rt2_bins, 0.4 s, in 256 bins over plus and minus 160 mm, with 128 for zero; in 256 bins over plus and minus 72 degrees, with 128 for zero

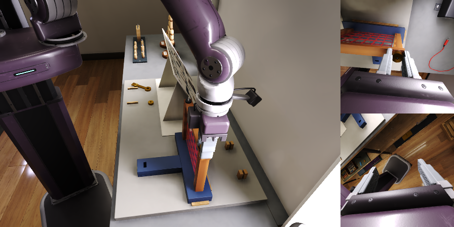R 320 -145 319, 16 41 -90, 67 -72 -21, 94. L 509 383 221, -1 0 -100, 88 -47 0, 26. Base. Camera 749 143 602, -66 39 -64, 51 86 1

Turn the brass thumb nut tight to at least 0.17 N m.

0 128 128 128 128 128 128 0 128 128 128 128 128 190 149 128 128 128
